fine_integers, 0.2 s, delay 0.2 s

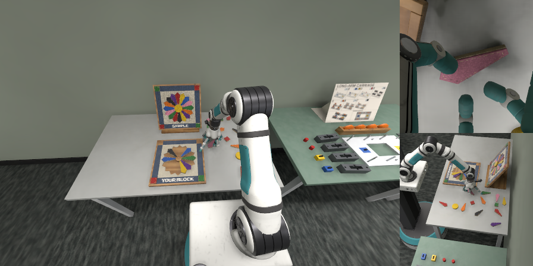R 594 64 30, -5 3 -100, -50 -87 0, 40, tips 0 -28 133, 111 -36 131, 17 23 133, -17 22 132, -113 -36 129. Base. Camera 21 183 797, 66 -4 -75, -5 -100 0
59399,6372,2981,-30205,8117,838,4037,0,-2818,13301,11123,-3623,13069,1673,2303,13313,-1686,2225,13227,-11268,-3630,12889,0,0,0

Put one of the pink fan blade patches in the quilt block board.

59474,6431,874,-30243,7989,822,3019,0,-2218,13201,11357,-3693,12832,1373,1803,13213,-1386,1925,13227,-11277,-3624,12881,17,-3,4
